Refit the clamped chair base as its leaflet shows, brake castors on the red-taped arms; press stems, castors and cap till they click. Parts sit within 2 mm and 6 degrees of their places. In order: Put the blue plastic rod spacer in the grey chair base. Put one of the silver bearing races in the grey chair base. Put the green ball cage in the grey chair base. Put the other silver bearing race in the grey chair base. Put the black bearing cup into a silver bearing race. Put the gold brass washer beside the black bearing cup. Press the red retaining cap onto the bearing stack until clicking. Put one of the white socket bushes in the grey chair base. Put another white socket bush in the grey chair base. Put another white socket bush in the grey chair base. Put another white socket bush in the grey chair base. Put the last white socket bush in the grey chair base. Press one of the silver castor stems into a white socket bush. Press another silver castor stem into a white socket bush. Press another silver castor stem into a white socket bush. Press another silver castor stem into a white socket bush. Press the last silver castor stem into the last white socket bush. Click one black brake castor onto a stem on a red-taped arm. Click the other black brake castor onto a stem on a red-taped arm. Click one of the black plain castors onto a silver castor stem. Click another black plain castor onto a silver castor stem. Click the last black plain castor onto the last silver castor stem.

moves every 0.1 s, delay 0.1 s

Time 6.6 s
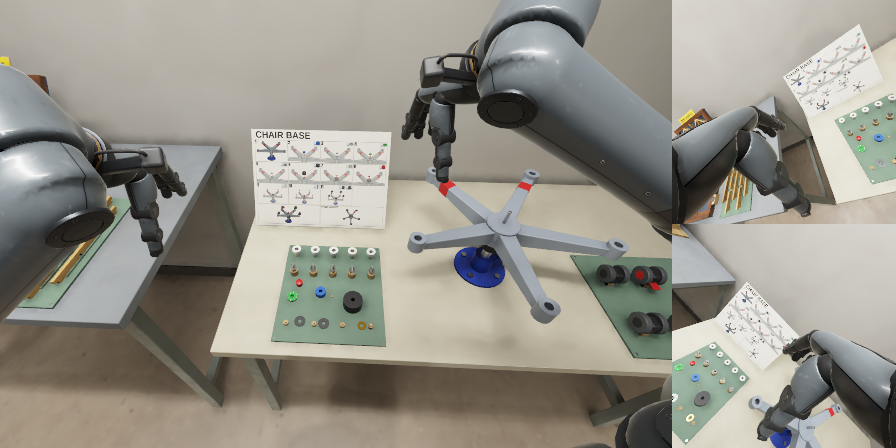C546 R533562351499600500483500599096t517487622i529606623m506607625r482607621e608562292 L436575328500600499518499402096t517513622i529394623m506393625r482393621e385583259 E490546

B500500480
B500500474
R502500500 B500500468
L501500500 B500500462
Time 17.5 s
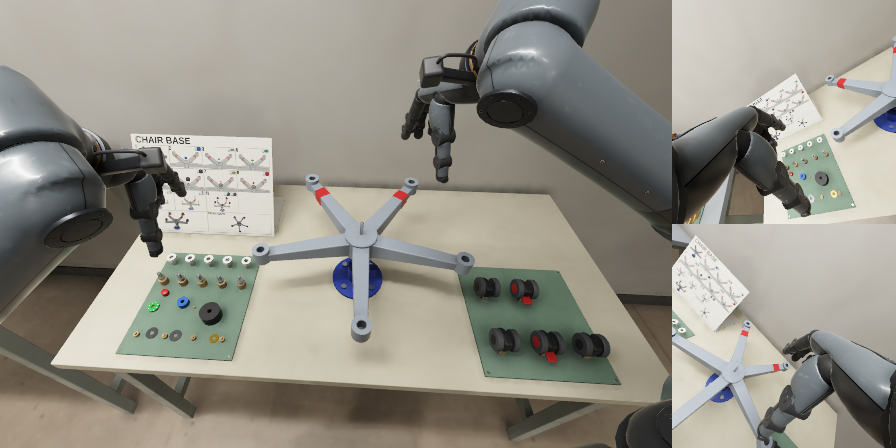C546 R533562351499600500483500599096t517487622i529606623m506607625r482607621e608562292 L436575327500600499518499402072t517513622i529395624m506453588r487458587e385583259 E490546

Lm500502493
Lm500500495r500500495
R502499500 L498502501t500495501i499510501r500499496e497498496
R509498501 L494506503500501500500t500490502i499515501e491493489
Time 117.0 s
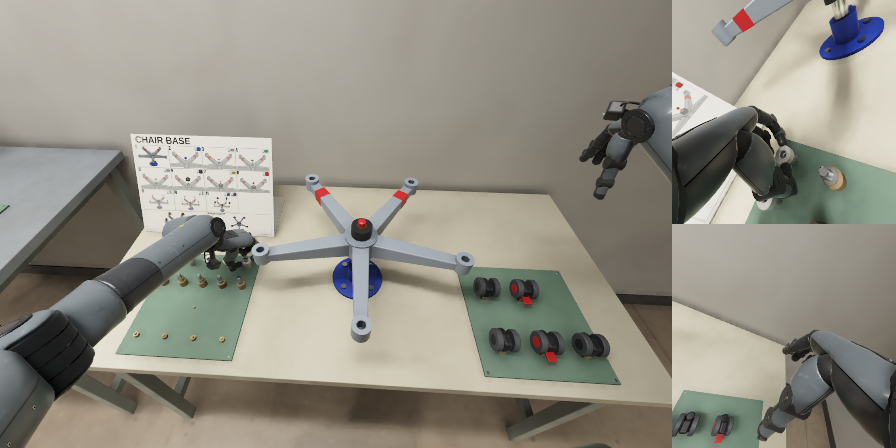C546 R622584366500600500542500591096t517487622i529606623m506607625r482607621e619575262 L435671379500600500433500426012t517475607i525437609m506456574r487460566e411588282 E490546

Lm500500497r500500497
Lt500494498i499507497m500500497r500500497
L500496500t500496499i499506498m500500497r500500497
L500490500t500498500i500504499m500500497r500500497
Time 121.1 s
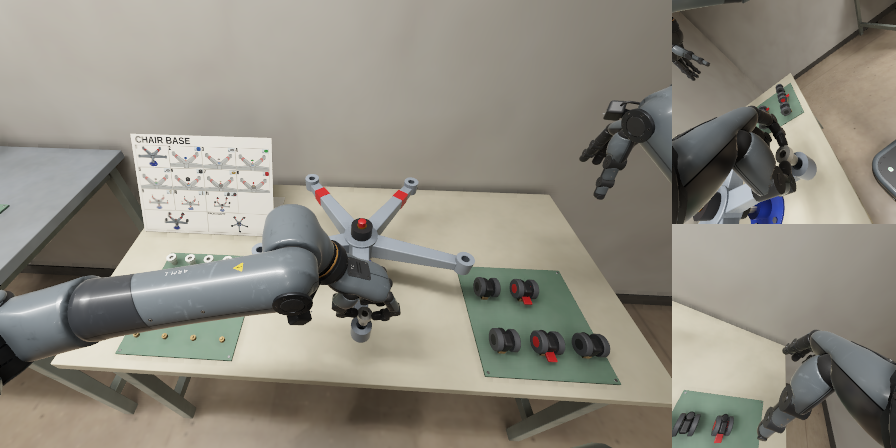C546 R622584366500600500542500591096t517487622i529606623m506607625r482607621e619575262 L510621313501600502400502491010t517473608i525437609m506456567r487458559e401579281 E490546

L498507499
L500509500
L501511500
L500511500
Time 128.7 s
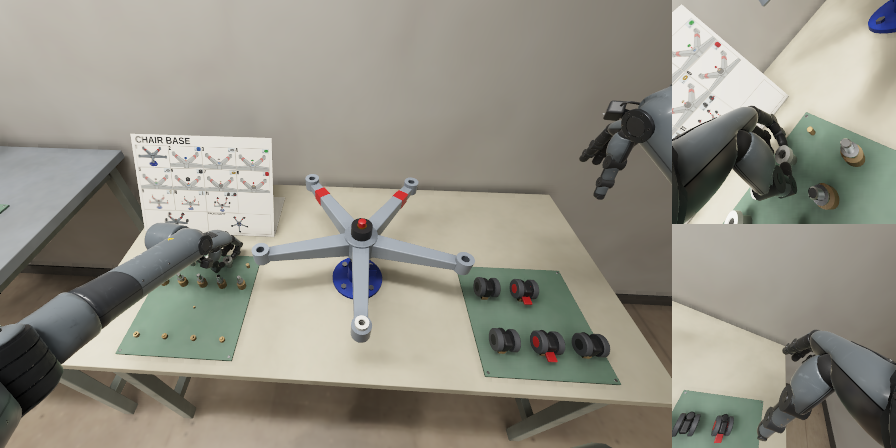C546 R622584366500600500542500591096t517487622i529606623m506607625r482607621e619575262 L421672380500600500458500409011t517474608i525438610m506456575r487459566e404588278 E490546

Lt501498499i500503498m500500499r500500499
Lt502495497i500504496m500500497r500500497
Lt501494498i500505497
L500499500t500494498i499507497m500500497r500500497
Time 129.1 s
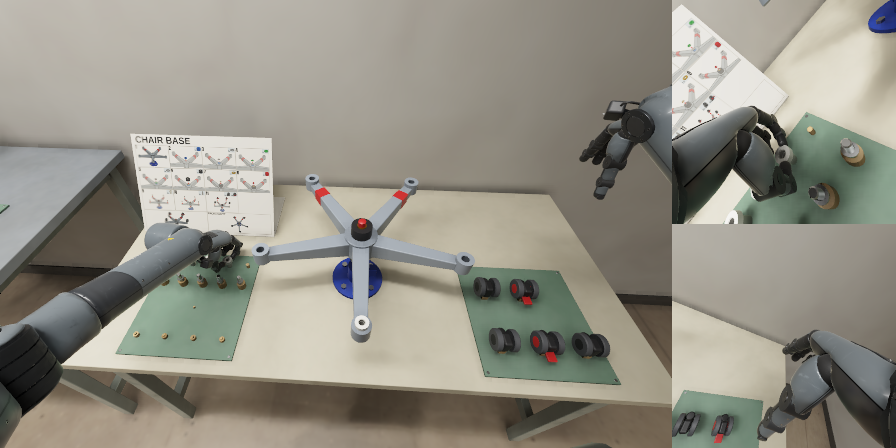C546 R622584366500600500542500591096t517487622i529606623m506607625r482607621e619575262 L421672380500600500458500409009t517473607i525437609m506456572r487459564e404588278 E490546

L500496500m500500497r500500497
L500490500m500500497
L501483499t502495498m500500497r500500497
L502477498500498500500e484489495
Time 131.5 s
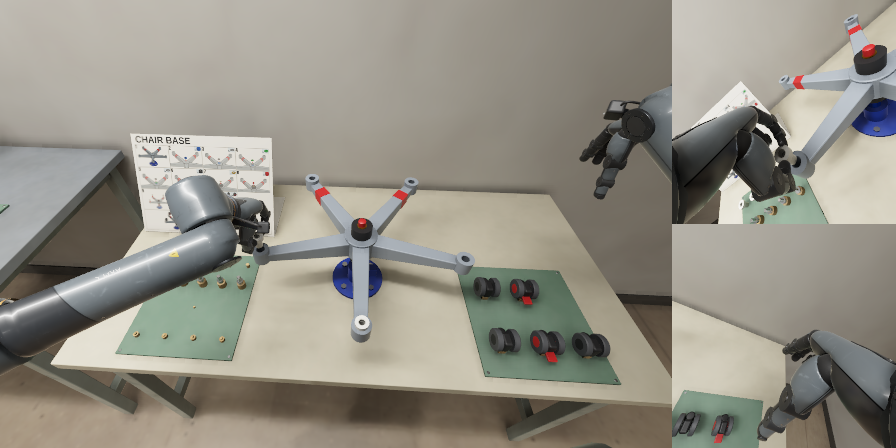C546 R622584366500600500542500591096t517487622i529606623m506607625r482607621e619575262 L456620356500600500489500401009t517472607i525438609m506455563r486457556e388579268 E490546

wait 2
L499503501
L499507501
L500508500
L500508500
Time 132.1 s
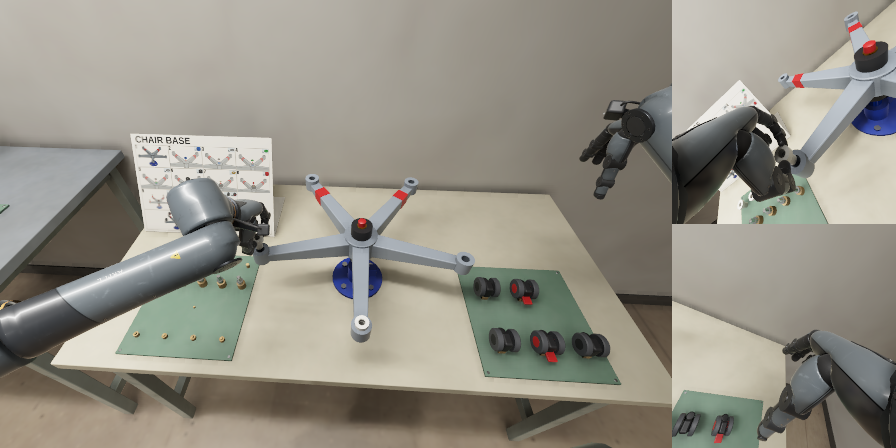C546 R622584366500600500542500591096t517487622i529606623m506607625r482607621e619575262 L456622356499600500489500401009t517472607i525438609m506455563r486457556e389580267 E490546

L500509500
L500510500
L500511500
L500510500
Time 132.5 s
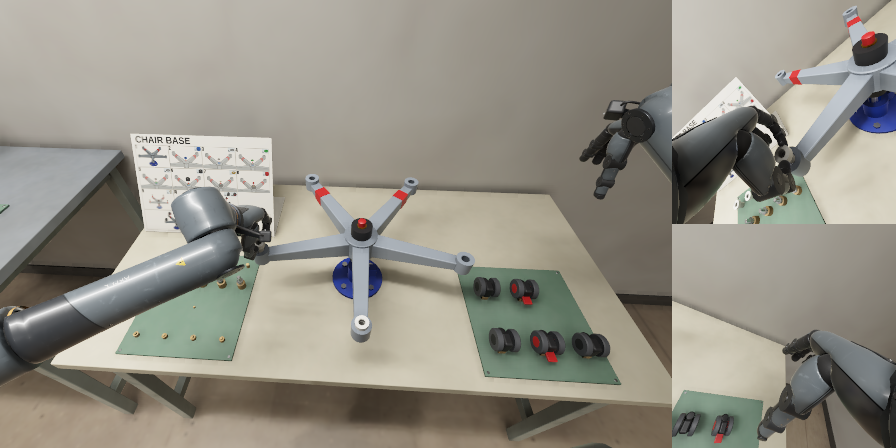C546 R622584366500600500542500591096t517487622i529606623m506607625r482607621e619575262 L456627356499600500489500401009t517472607i525438609m506455563r486457556e389582267 E490546

L500506499
hold
hold
hold
Lt501498499i500504499
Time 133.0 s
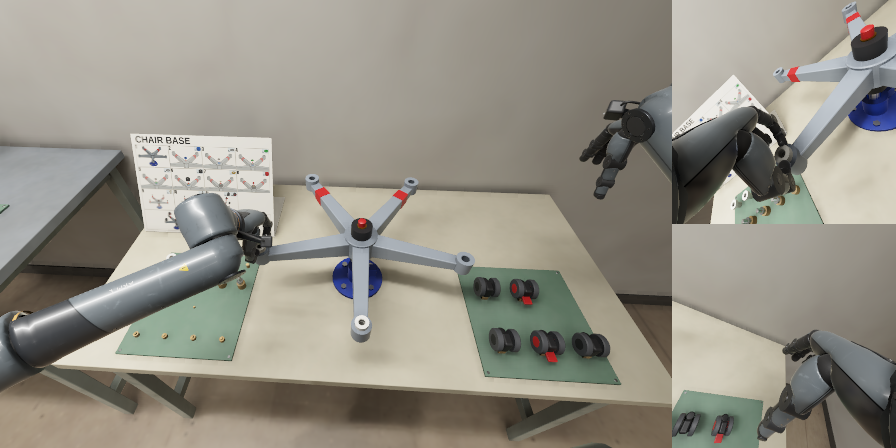C546 R622584366500600500542500591096t517487622i529606623m506607625r482607621e619575262 L456628356500600500489500401009t517472607i525438609m506455563r486457556e389582267 E490546

Lt500500501i500501500
Lt500501500i500499500
Lt500502500i500498500
Lt500503500i500498499
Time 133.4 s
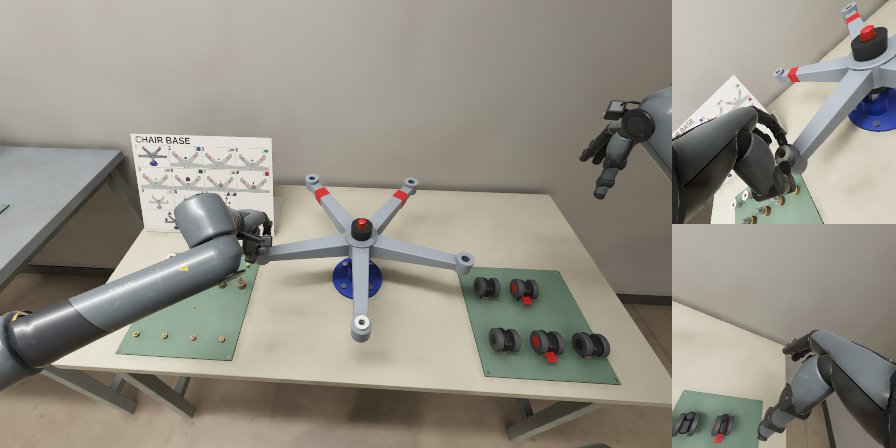C546 R622584366500600500542500591096t517487622i529606623m506607625r482607621e619575262 L456628356500600500489500401011t516473608i525436610m506455563r486457556e389582267 E490546

Lt500504500i500497499
Lt500508501i501491500m500501504r500502504
Lt501509501i501493500m500500506r500501505
Lt501507500m500499507r500501505
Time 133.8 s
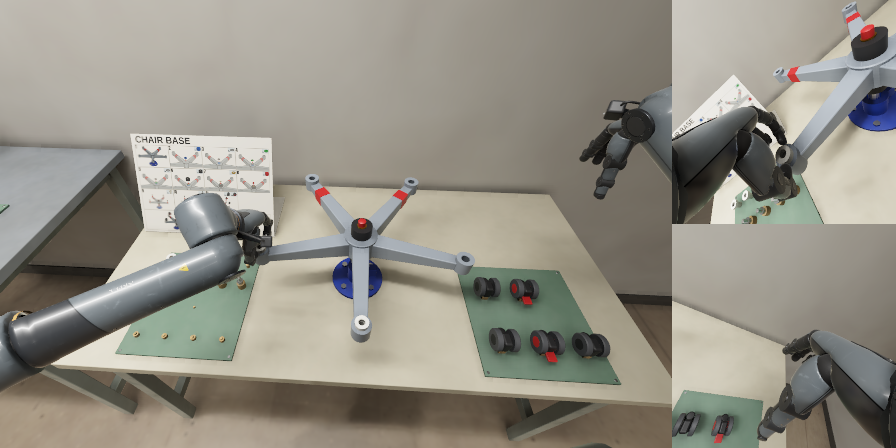C546 R622584366500600500542500591096t517487622i529606623m506607625r482607621e619575262 L456628356500600500489500401022t516481608i526429609m506456566r487458559e389582267 E490546

Lt501500499m500500506r500501506
Lt500497499m500500505r500501505
Lm500501504r500501504
Lt500498500r500501503
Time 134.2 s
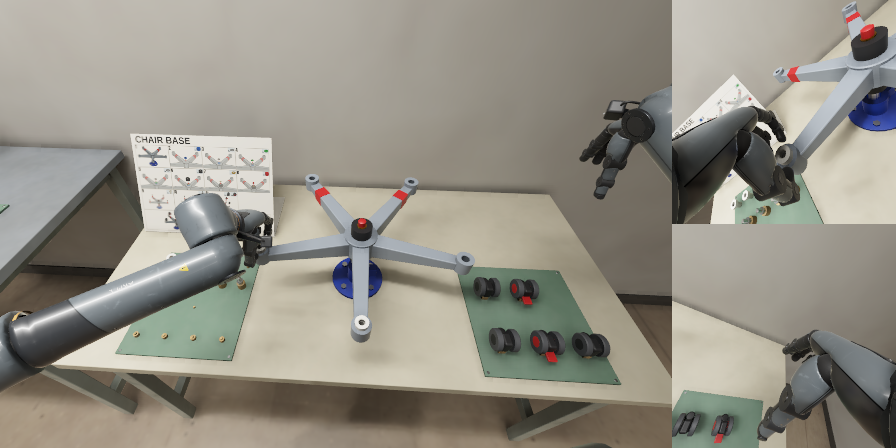C546 R622584366500600500542500591096t517487622i529606623m506607625r482607621e619575262 L456628356500600500489500401022t517481607i526428609m506456574r487459565e389582266 E490546

hold
L500496500m500500501
L500489500
L498486501
L496488501
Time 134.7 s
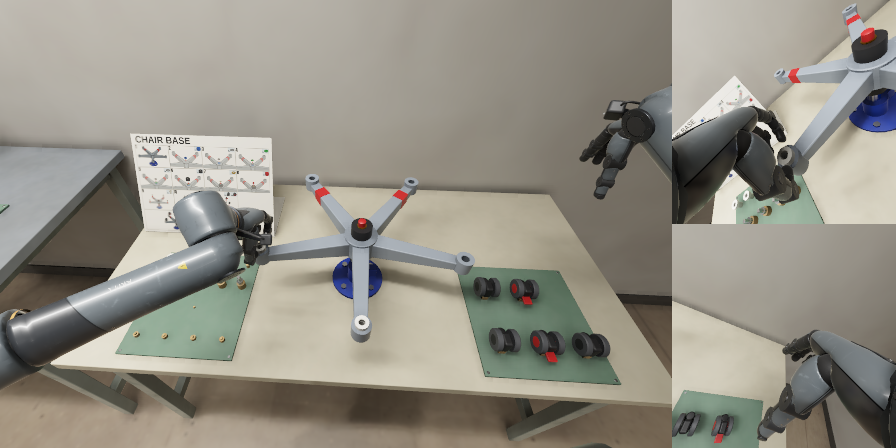C546 R622584366500600500542500591096t517487622i529606623m506607625r482607621e620575262 L456625356500600500489500401021t517480608i526428609m506456575r487460567e389581267 E490546

L489494504500499500500e495492499
L480501507
L471507509499498500500
L463512512500495500500
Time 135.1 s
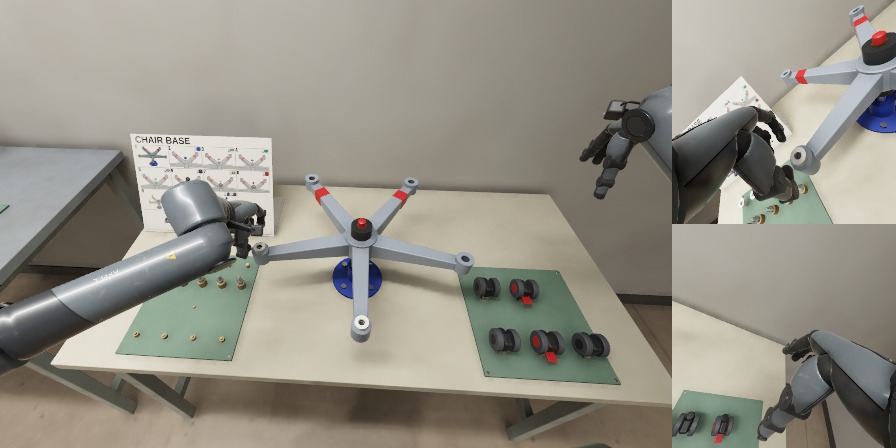C546 R622584366500600500542500591096t517487622i529606623m506607625r482607621e619575262 L449624358499600500490500400021t517480608i526428609m506456575r487460567e386578265 E490546

L459515513500491500500
L456517514500488500500
L455518515500486500500
L455519515501487500500
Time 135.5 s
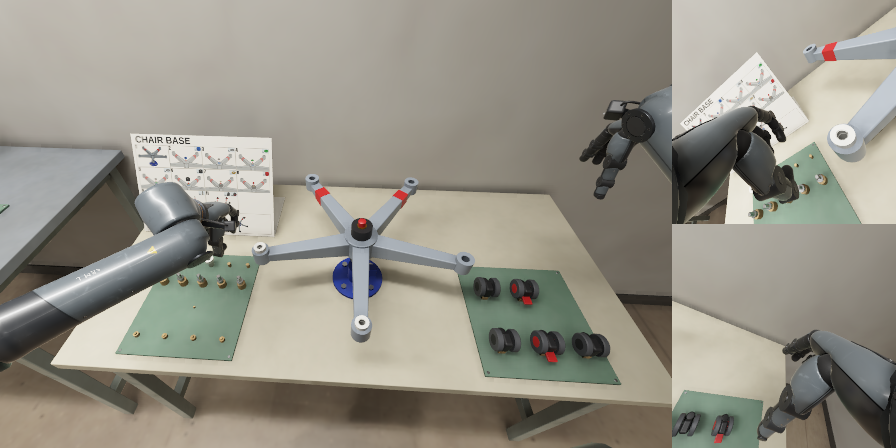C546 R622584366500600500542500591096t517487622i529606623m506607625r482607621e620575262 L431631364500600499505499400021t517480608i526428609m506456575r487460567e385579262 E490546

L455519515501489500500e500501499
L454519515500490500500
L455519515500490500500
L456522515501488500500
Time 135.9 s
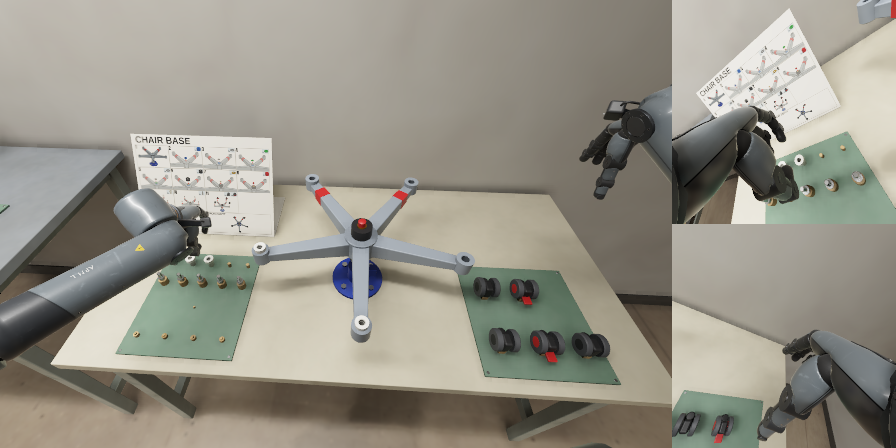C546 R622584366500600500542500591096t517487622i529606623m506607625r482607621e620575262 L411639371500600499522499402021t517480608i526428609m506456575r487460567e386581263 E490546

L456523515501487501500
L457524514500487501500
L460525513501489500500
L463528512501492500500
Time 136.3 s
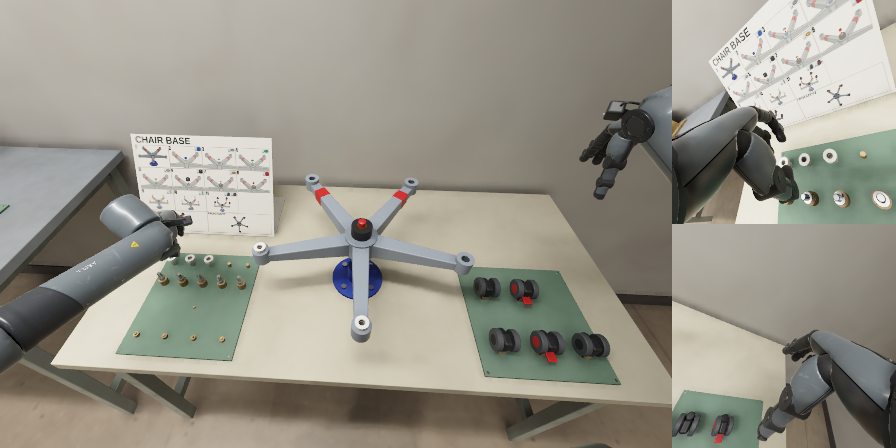C546 R622584366500600500542500591096t517487622i529606623m506607625r482607621e620575262 L392649377500600499539499408021t517480608i526428609m506456575r487460567e391584267 E490546

L469528511501495501500
L479526508501497501500
L489523504500497501500
L497517502
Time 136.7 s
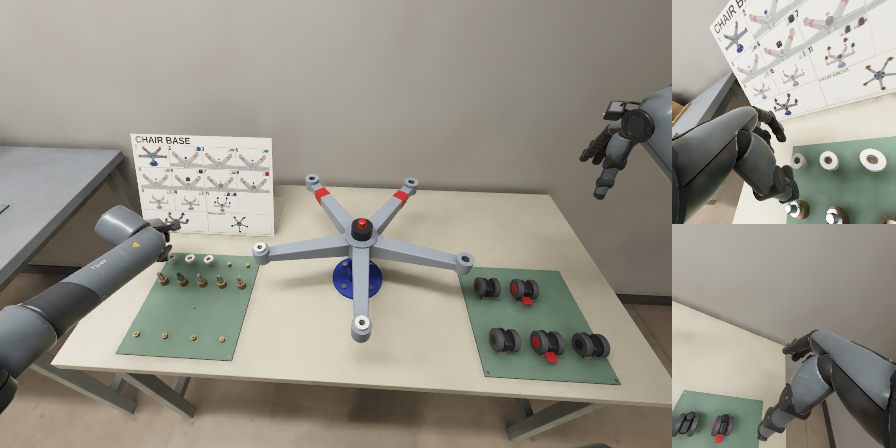C546 R622584366500600500542500591096t517487622i529606623m506607625r482607621e620575262 L380662381501600500546499411021t517480608i526428609m506456575r487460567e399587273 E490546

L500510500
L501504499
L500501500
hold
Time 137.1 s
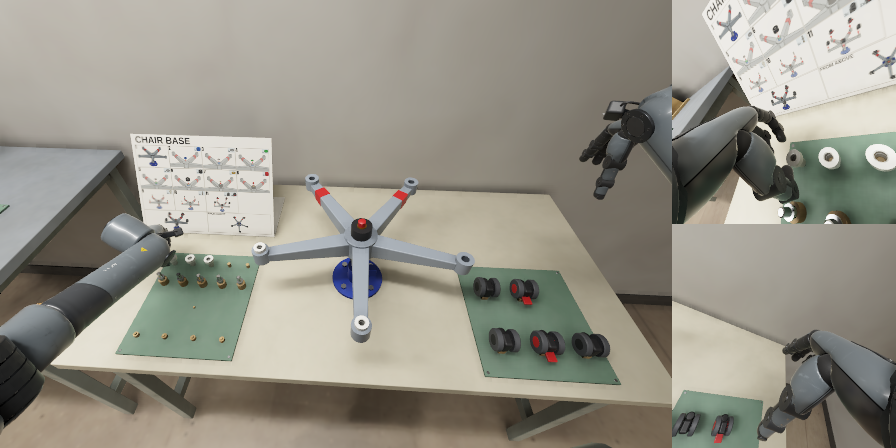C546 R622584366500600500542500591096t517487622i529606623m506607625r482607621e619575262 L380665381500600500547500412021t517480608i526428609m506456575r487460567e401589274 E490546

L500500500
hold
hold
hold
L500504501
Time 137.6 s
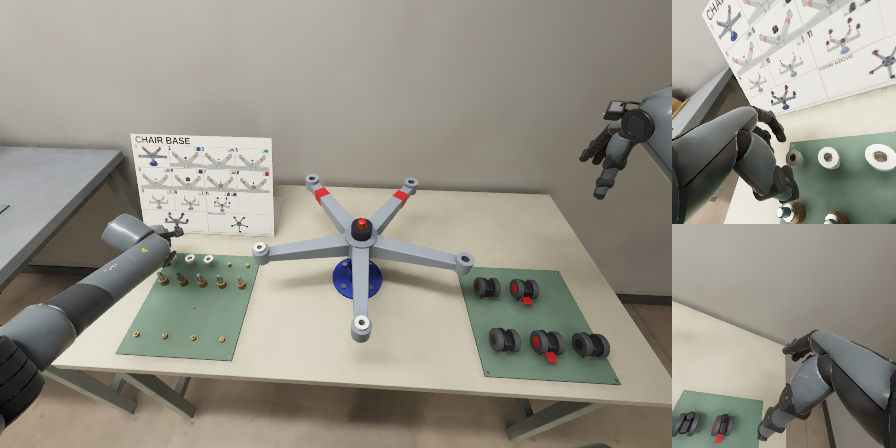C546 R622584366500600500542500591096t517487622i529606623m506607625r482607621e619575262 L380665381500600500547500412021t517480608i526428609m506456575r487460567e401589274 E490546

L501508501501500499500
L502511501
L501513500500500500500
L500510500
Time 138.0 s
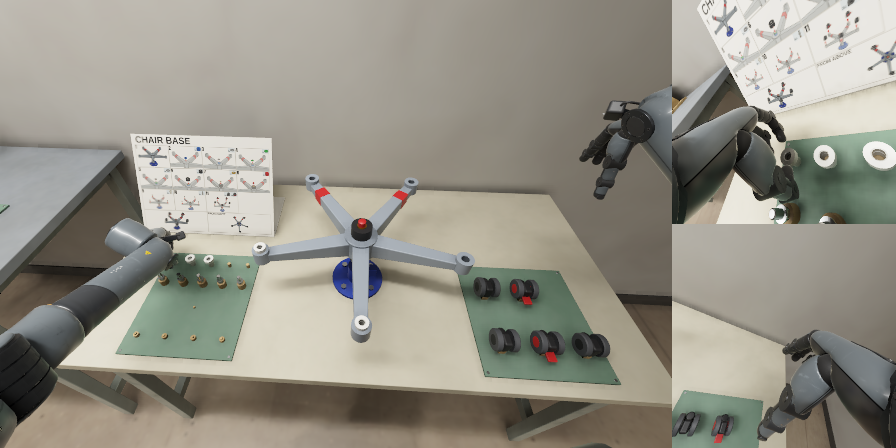C546 R622584366500600500542500591096t517487622i529606623m506607625r482607621e619575262 L380670381501600500547500412021t517480608i526428609m506456575r487460567e404590276 E490546

L500507500
hold
L501501500
L500500500
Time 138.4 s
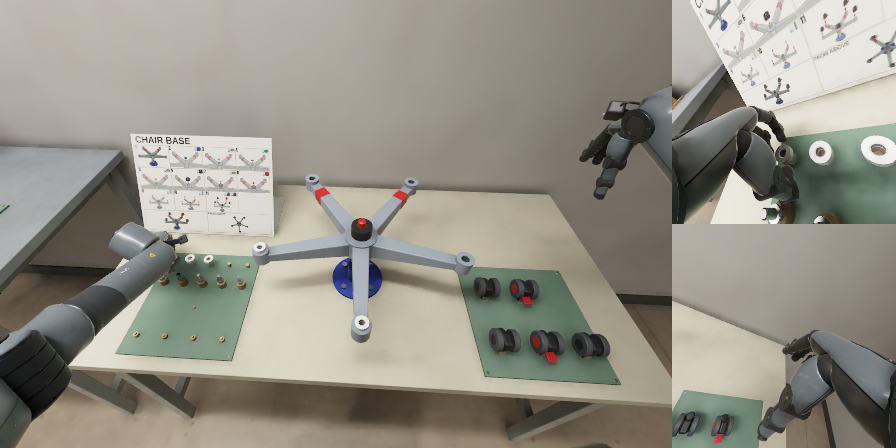C546 R622584366500600500542500591096t517487622i529606623m506607625r482607621e619575262 L380672381500600500547500412021t517480608i526428609m506456575r487460567e406591277 E490546

hold
Lt500498500i500503500
Lt500495500i500505500
hold
Li500505500
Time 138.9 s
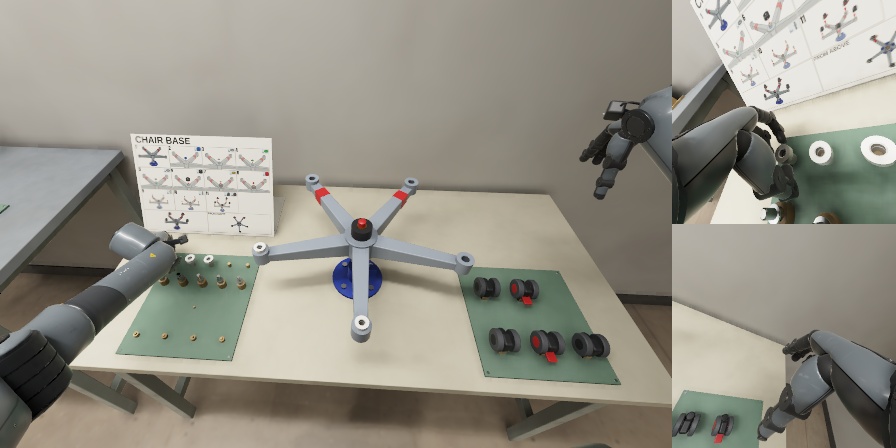C546 R622584366500600500542500591096t517487622i529606623m506607625r482607621e619575262 L380672381500600500547500412016t517476608i526432609m506456575r487460567e406591277 E490546

Lt500498500i500505500
Li500505500
Lt500498500i500505500
Li500501500
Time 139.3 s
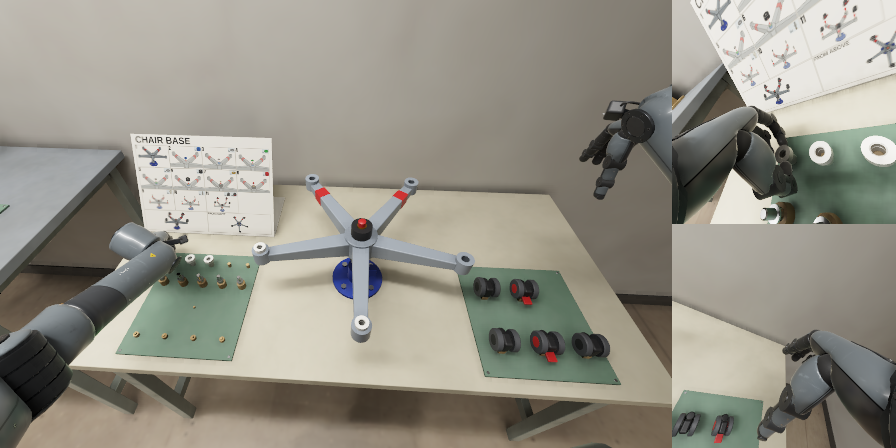C546 R622584366500600500542500591096t517487622i529606623m506607625r482607621e619575262 L380672381500600500547500412011t517474608i525437609m506456575r487460567e406591277 E490546

Lt500499499i500502499m500500499r500500499
Lt501497498i500503497m500500497r500500497
Lt501495498i500506497
Lm500500497r500500497
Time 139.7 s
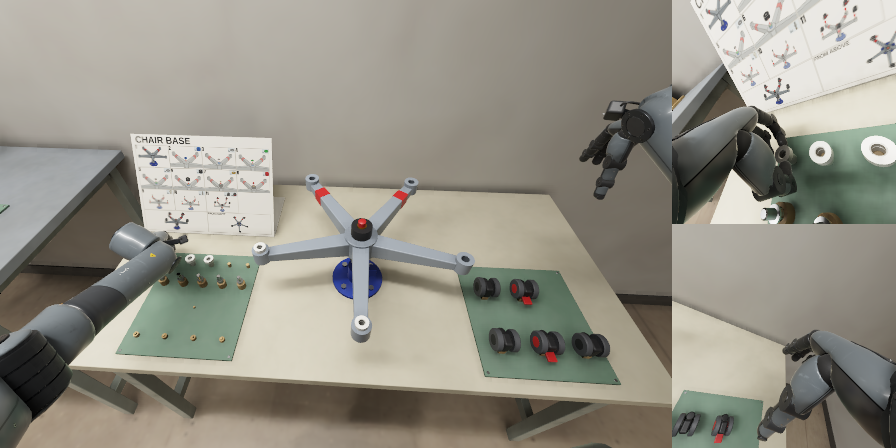C546 R622584366500600500542500591096t517487622i529606623m506607625r482607621e619575262 L380672381500600500547500412010t518473607i525437608m506456573r487460565e406591277 E490546

L500498500t500495499i499506498m500500497r500500497
L500493500m500500497r500500497
L500487500m500500497r500500497e487494495
L500480500m500500497r500500497e483491493
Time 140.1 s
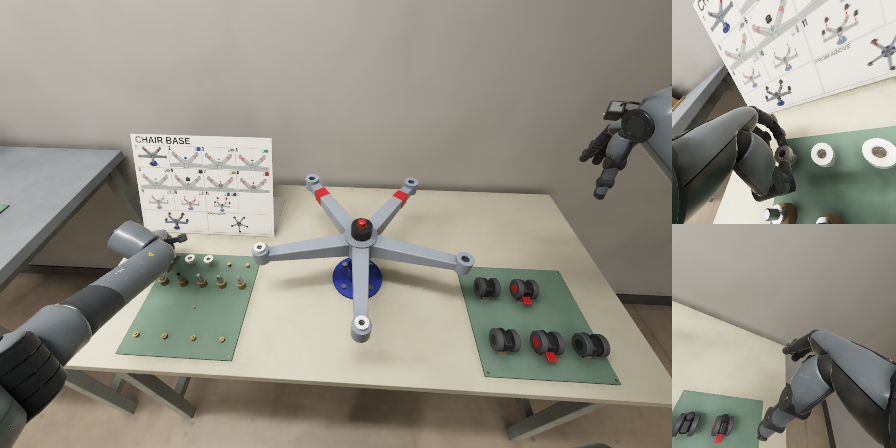C546 R622584366500600500542500591096t517487622i529606623m506607625r482607621e619575262 L380669381500600500547500412009t516472608i525438609m506456569r487460561e403589276 E490546

L500472500e481489491
L500463499t502495498m500500497r500499497
L500454499
L499450500m500500497
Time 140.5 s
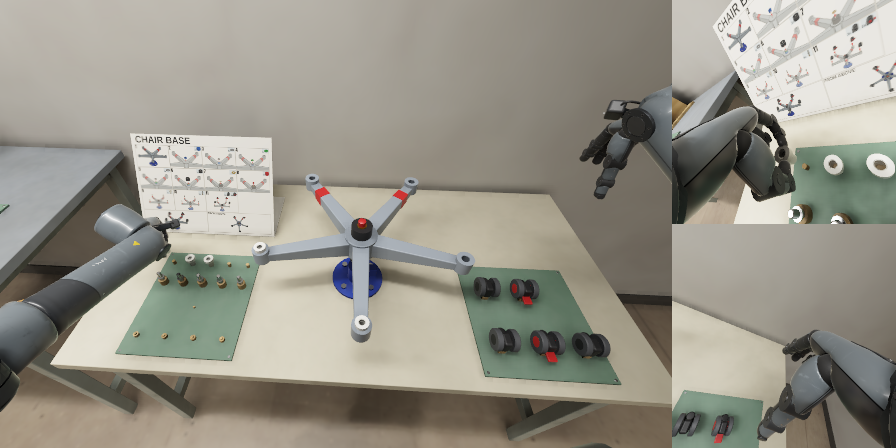C546 R622584366500600500542500591096t517487622i529606623m506607625r482607621e620575262 L380653381500600501547500412009t517472608i525438609m506456566r487459558e394584271 E490546

L500448500
L500447500m500499498r500499499
L500448500e487477497
L500453500e490478499
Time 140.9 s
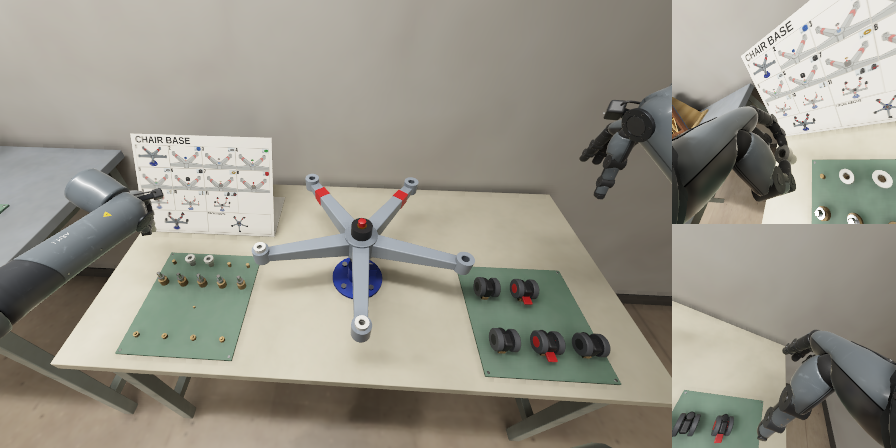C546 R622584366500600500542500591096t517487622i529606623m506607625r482607621e620575262 L380631381500600501547501412009t517472607i525438609m506455563r487458557e387575269 E490546

L500459500
L500471500
L500479501
L499490500
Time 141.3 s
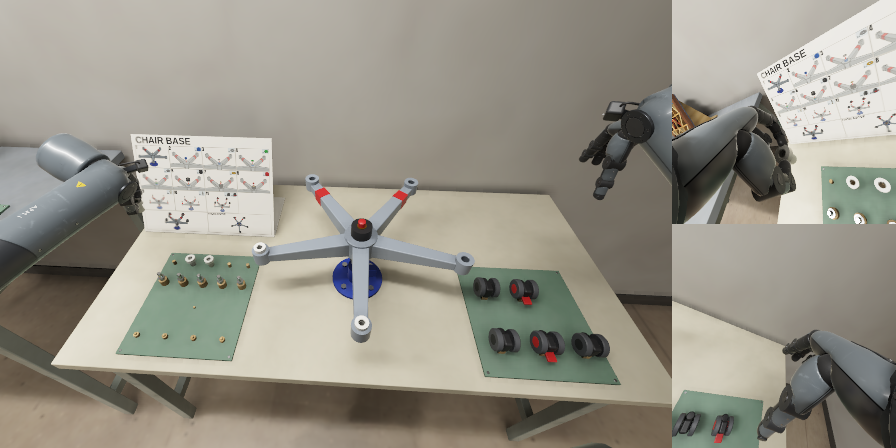C546 R622584366500600500542500591096t517487622i529606623m506607625r482607621e619575262 L380617381500600500547500412009t517472607i525438609m506455563r487458557e385570269 E490546

hold
L500500500500499500500
hold
L500500500
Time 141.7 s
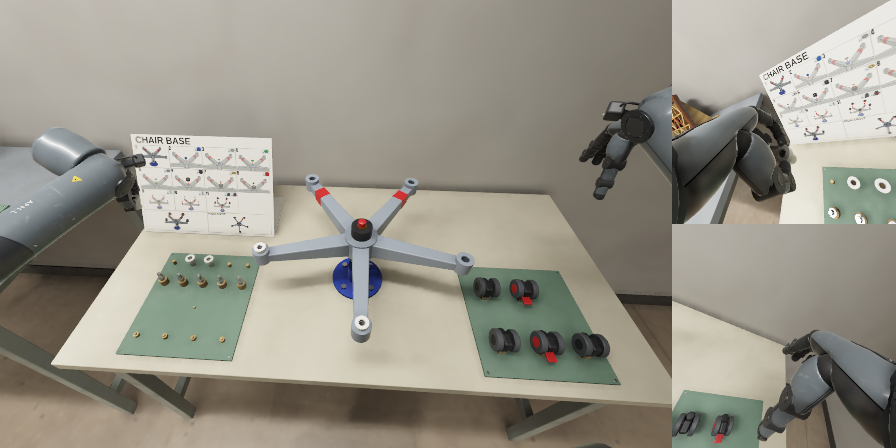C546 R622584366500600500542500591096t517487622i529606623m506607625r482607621e620575262 L380616381500600500548500412009t517472607i525438609m506455563r487458557e385570269 E490546

R501500499 L500500500
B500500494
B500500482
L501499500 B500500467
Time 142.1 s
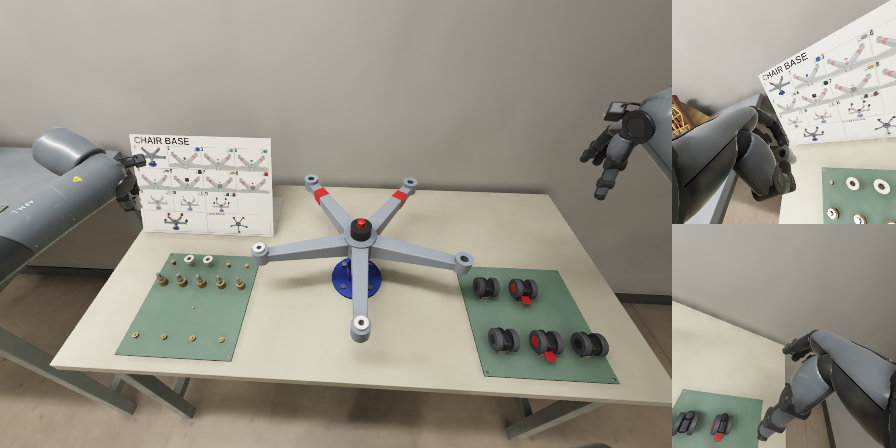C546 R622584366500600500542500591096t517487622i529606623m506607625r482607621e620575261 L380617381500600500548500412009t517472607i525438609m506455563r487458557e386570269 E490546

R502500499500501500500 L503499501500501500500 B500500454
B500500444
R503500499 L502499501 B500500437
L501499500 B500500431
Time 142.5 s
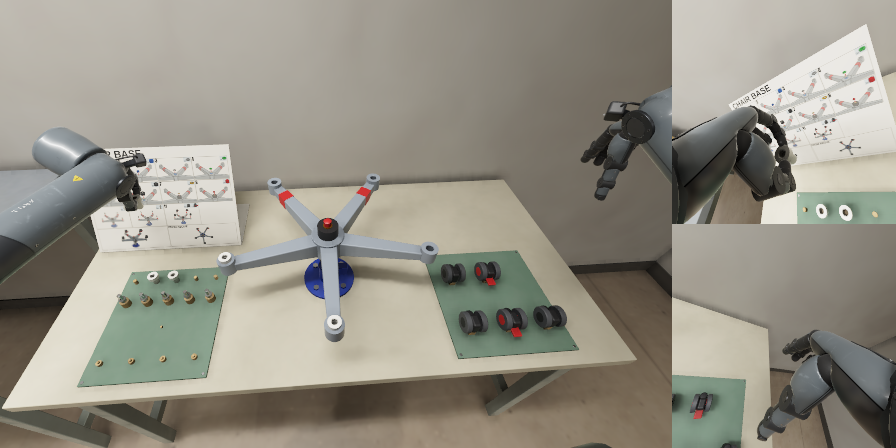C546 R622584366500600500543500590096t517487622i529606623m506607625r482607621e619575261 L381616382501600500547500412009t517472607i525438609m506455563r487458557e385570269 E490546

B500500426
R500500499 L501500500 B500500424
B500500424
B500500427
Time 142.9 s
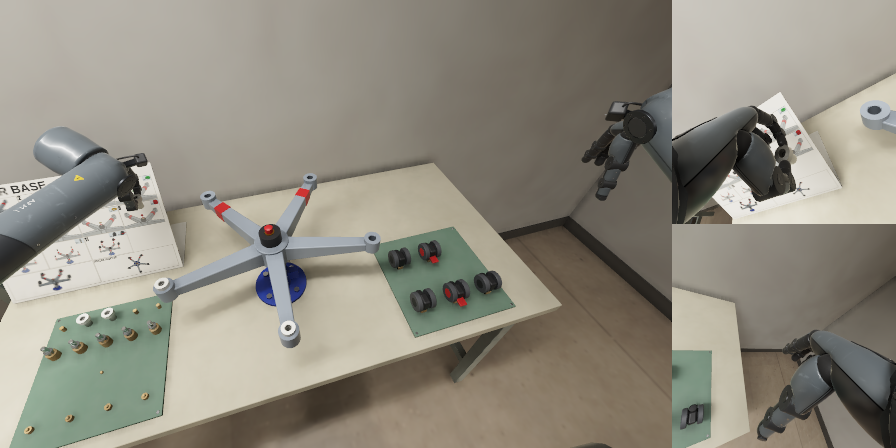C546 R622584365500600500543500590096t517487622i529606623m506607625r482607621e620575261 L381616382501600500547500412009t517472607i525438609m506455563r487458557e386570269 E490546

B500500433
L499500499 B500500440
L498500499 B500500450
L498500499 B500500460
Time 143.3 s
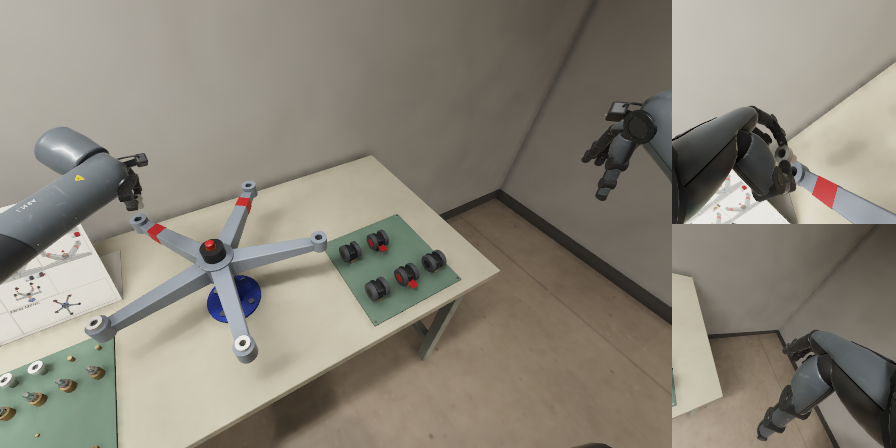C546 R622584365500600500543500591096t517487622i529606623m506607625r482607621e619575261 L381616382500600500547500412009t517472607i525438609m506455563r487458557e385570269 E490546

R498500501 B500500473
L498500499 B500500486
R498499501 L497500499
hold
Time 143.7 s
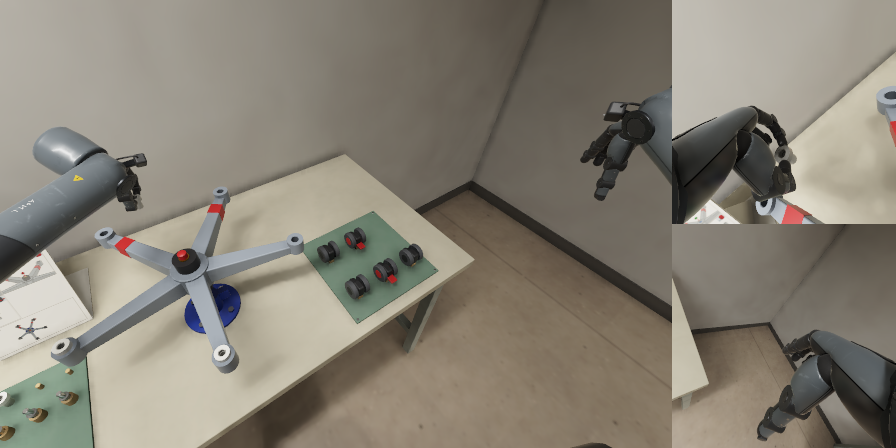C546 R622584366500600500542500591096t517487622i529606623m506607625r482607621e619575261 L380616382500600500547500412009t517472607i525438609m506455563r487458557e385570269 E490546

hold
R500500500
hold
hold
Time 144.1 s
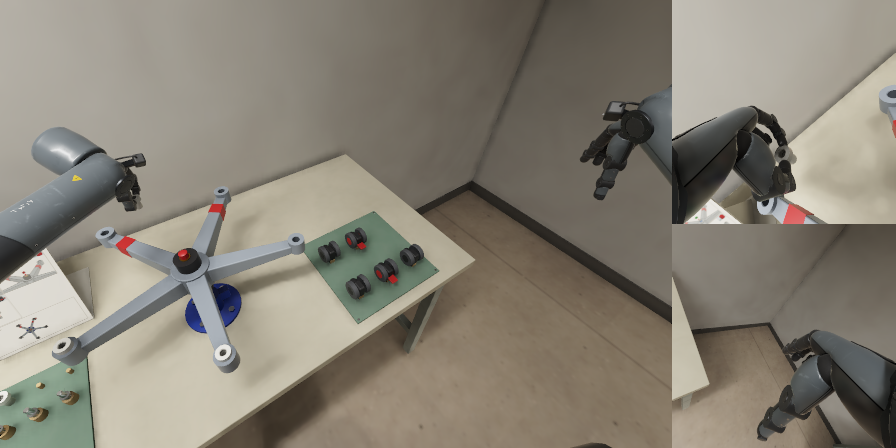C546 R622584366500600500543500590096t517487622i529606623m506607625r482607621e619575262 L380616382500600500547500412009t517472607i525438609m506455563r487458557e385570269 E490546

hold
E503499
E520498
E549496
E581493
